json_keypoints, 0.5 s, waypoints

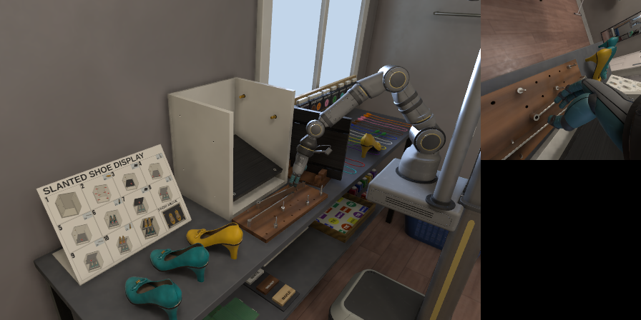R 405 319 109, 28 -22 -93, -14 95 -27, 24, tips 12 21 104, 20 58 105, 5 58 105. Base. Camera -158 1331 773, 57 -69 -45, -76 -65 2
{"arm": {"points": [370.8, 345.7, 221.2, 408.0, 298.1, 115.1, 401.8, 340.2, 103.3], "thumb": [12.4, 20.9, 104.4], "index": [20.3, 57.8, 104.9], "middle": [5.1, 57.6, 105.4]}, "base": [0.0, 0.0, 0.000]}

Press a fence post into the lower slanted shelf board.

{"arm": {"points": [370.4, 348.4, 220.5, 407.6, 300.5, 114.6, 401.4, 342.7, 102.6], "thumb": [12.2, 20.6, 104.4], "index": [19.8, 58.7, 105.3], "middle": [5.1, 58.6, 105.3]}, "base": [-3.2, 38.9, 0.002]}
